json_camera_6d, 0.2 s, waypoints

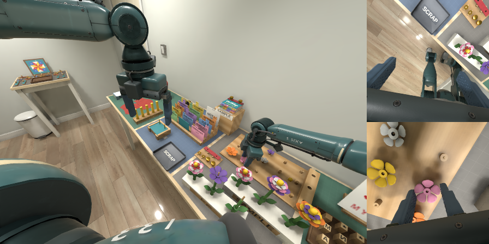R 301 183 594, 0 79 62, -20 61 -77, 43. L -99 -17 360, 0 79 62, 94 21 -26, 110. Base. Camera 550, 0 -79 -62
{"right": {"position": [0.301, 0.183, 0.594], "rotation": [0.979, 0.123, -0.162, -0.203, 0.606, -0.769], "gripper": 0.043}, "left": {"position": [-0.099, -0.017, 0.360], "rotation": [0.337, -0.583, 0.739, 0.942, 0.208, -0.265], "gripper": 0.110}, "base": [0.000, 0.000, 0.000]}

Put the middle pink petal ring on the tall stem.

{"right": {"position": [0.298, 0.169, 0.582], "rotation": [0.981, 0.118, -0.155, -0.195, 0.607, -0.771], "gripper": 0.042}, "left": {"position": [-0.099, -0.017, 0.360], "rotation": [0.337, -0.583, 0.739, 0.942, 0.208, -0.265], "gripper": 0.110}, "base": [0.000, 0.000, 0.000]}
